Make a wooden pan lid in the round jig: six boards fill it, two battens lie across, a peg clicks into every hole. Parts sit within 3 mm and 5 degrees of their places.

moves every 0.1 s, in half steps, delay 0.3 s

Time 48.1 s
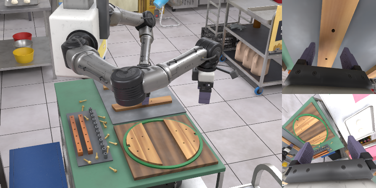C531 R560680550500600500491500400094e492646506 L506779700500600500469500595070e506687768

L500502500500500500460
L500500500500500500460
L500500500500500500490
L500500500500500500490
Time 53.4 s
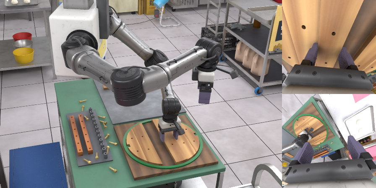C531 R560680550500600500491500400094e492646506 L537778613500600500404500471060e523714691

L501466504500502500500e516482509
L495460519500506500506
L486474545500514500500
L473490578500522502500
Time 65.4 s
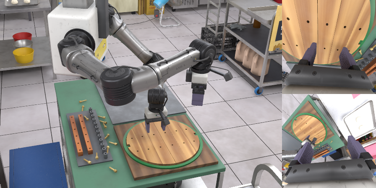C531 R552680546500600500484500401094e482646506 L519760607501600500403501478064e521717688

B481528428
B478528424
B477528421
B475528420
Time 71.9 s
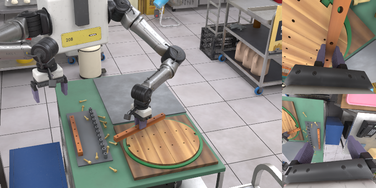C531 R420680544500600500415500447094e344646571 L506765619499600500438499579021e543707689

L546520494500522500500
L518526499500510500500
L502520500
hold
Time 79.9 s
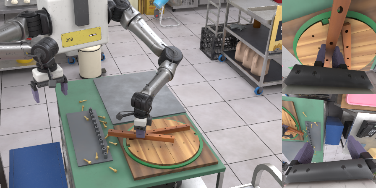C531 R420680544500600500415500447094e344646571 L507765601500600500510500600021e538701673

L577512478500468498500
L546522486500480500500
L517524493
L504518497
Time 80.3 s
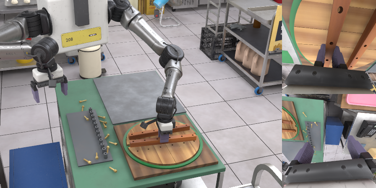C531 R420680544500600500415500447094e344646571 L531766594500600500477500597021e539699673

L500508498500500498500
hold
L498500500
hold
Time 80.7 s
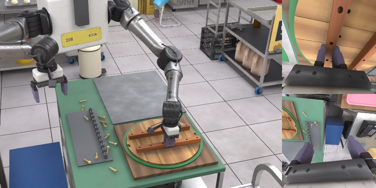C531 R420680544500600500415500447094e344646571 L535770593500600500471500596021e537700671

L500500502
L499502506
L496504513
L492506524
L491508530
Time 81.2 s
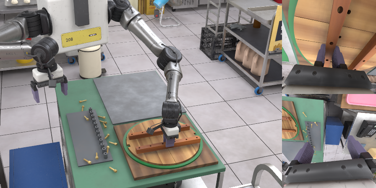C531 R420680544500600500415500447094e344646571 L535770593500600500471500596021e537700671

L494506523
L496504511
L498506502
L498510502
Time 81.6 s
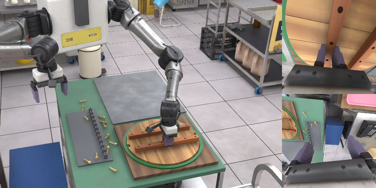C531 R420680544500600500415500447094e344646571 L534772598500600500471500596021e539701675

L500510502
L500508500
hold
hold
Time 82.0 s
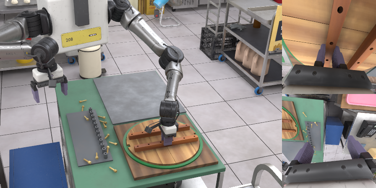C531 R420680544500600500415500447094e344646571 L533773599500600500471500596021e540702677

L500502500500502500510
L500502500500502500509
hold
hold
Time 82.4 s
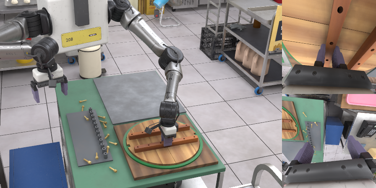C531 R420680544500600500415500447094e344646571 L533774599500600500471500596021e539702677

R502502500 L500498500
R507512503 L500484500e508486501
R516530509500498500460 L500468500
R533556517500496500460 L502448500
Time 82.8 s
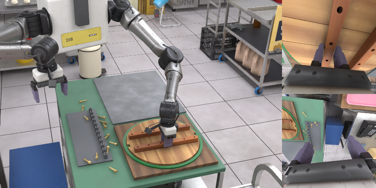C531 R420680544500600500415500447094e344646571 L533774599500600500472500596030e539702677

R547582522500494500460 L500440500
R555598527500492500460 L502456500
R560606528500492500460 L500480500
R560608528500492500460e553546491
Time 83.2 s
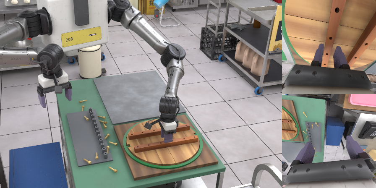C531 R425689547500600500416500446083e346648571 L533766599500600500472501596030e542699677

R560608530500492498460e556544492 Le502498500
R562610530500494498468e560550496
R560610530500494500500e565558499
R562606530500492498500e567552503
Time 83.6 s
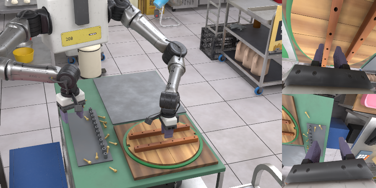C531 R438712553499600500420500441047e357658568 L533762599500600500472500596030e544696678

R562608528500492498500
R560608528500492500500
R560608530498492500500
R562608528498492498500
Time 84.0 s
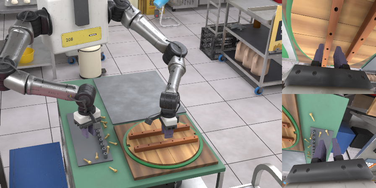C531 R451736559500600500423500436020e370669568 L533762599500600500472500596030e544696678

R557608527500494498500e574556530
R546604520500496500500e565554533
R533592515498496500500e551554536
R517564507e531540527
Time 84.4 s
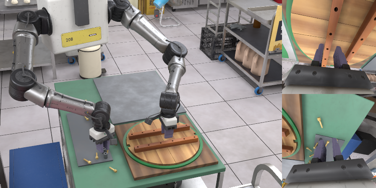C531 R464760566500600500427500432020e386683572 L533762599500600500472500596030e544696678

R506532501500498498500e512516512
R499512496
hold
hold
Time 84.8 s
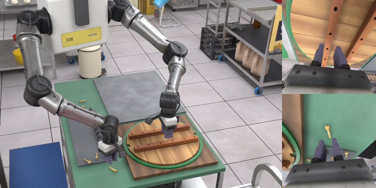C531 R471776569500600500428500430020e398694579 L533762599500600500472500596030e544696678

hold
hold
hold
R502512498500498500500
R502524498500494500500
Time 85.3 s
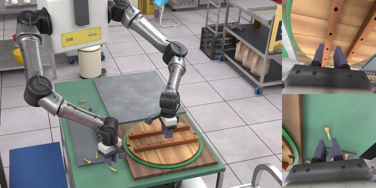C531 R470777569500600500429500430020e398695579 L533762599500600500472500596030e544696678

R500532500
R498532498
R498528500
R502522500500500500480
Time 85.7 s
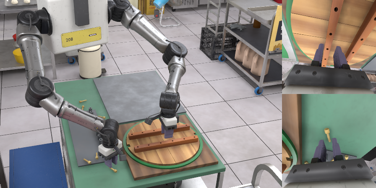C531 R471781568500600500430500428020e399696580 L533762599500600500472500596030e544696678

R502514500
R500508500
hold
hold
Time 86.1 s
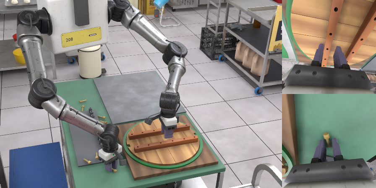C531 R471786568500600500431500428020e401699583 L533762599500600500472500596030e544696678

hold
hold
hold
hold
R500486500 L494496499501490504494
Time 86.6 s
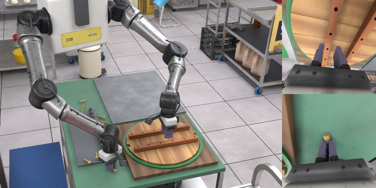C531 R470787568500600500431500428005e401700584 L533762599500600500472500596030e544696678

R500470500 L487494496504480510500
R500450498 L476488492507464515500
R500436500500498500500e483462474 L466482490508450521500
R502442502502496498500e486464476 L461480488508440525500
R507460505503488495500 L461480486511438527500
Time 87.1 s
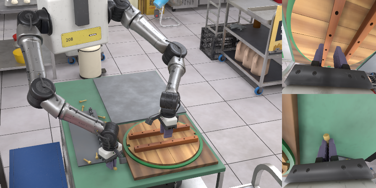C531 R470783568500600500431500428005e400698582 L531761599495600501462497592029e543697677

R520470513507470484500 L459478487511438529500
R534470520511452472500 L457478485509438529500
R546468529511434459500 L459478485509438527500
R554464533510420450500 L459478487511438527500
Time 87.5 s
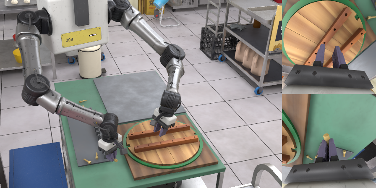C531 R472772569503600502436503423005e397692578 L523757596476597502428480566024e541699676

R559458534502418443500 L461476484511436529500e498514513
R559458534498420440500 L463478484511436529500
R554458533491426437500 L463478484511438527500
R550462530487436439500 L463478484509438527500
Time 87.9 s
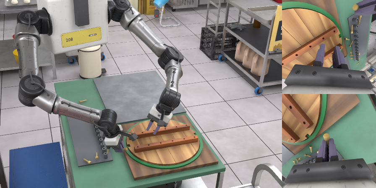C531 R482764575530594518487523403005e392693577 L514752593457590493412460525024e539703677

R536470522488454451500e496522513 L465478484509440527500
R525480516490472467500 L469482485508446525500
R512490508495486483500 L478486488507462517500
L487492494504478510500
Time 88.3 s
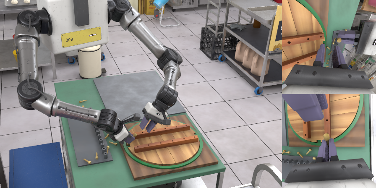C531 R493755582555576534544508411005e390699579 L506747589447581476421443480024e538707681

L493496497
R502500500 L498500498500498502500
hold
R500500500
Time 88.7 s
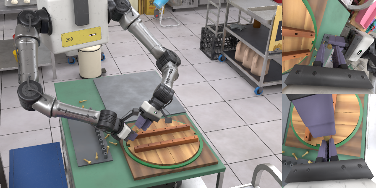C531 R496753584560571537553500415005e390701581 L502744587445577466435436460024e537710684

L500502500
L491514493
L482524489500500498476
L482520491
L493510495
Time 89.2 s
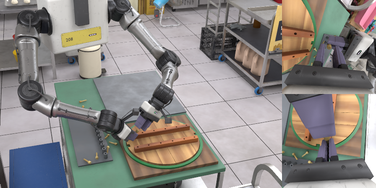C531 R496753584560571537553500415005e390701581 L501744587445576466435436459024e537711684

hold
hold
hold
hold
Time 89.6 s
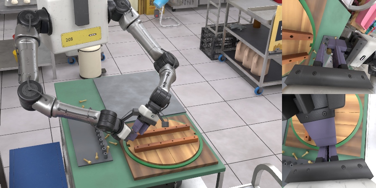C531 R496753584560571537553500415005e390701581 L498748585446577466435436460024e534712682

hold
hold
R500500500500500500510
hold
hold
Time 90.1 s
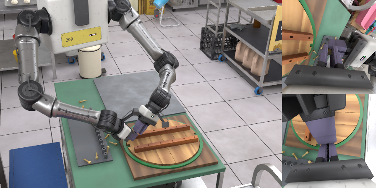C531 R496753584560571537553500415005e390701581 L499748585446577466435436460011e534712682

hold
hold
hold
R493492495 L503496504
R480476487 L509486507
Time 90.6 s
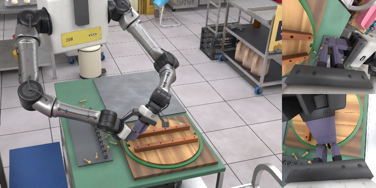C531 R496753584560571537553500415015e390701581 L499748585446577466435436460011e534712682

R475470484 L511484506
R482478487 L507488503
R489492498503504504500 L513496506502500498500
R492502512508512511500 L528504511505500493500
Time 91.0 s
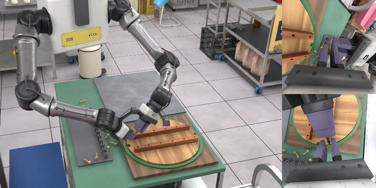C531 R493750582560571537553500415015e388700580 L500746586446577466435436460011e535712683

R486510525514526522495 L556510521508500486500
R476518539522544535500 L586516530513500480500
R472524550528558544500e494480489 L603520535518500475500
R471526554528562546500e499490494 L606520536518500473500
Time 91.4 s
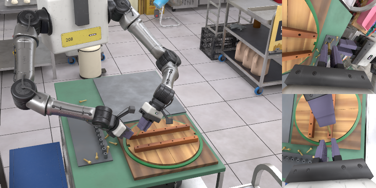C531 R490749583558573536547507412015e385698578 L505746588449579468432439458011e537710684

R468524552526564544500e494528513 L603518535518500473500
R465528557524572545500e488568537 L608518538517500471500
R464530561522580547500e493568540 L615520541519500468500
R464530563518586548500 L623520544521500468500
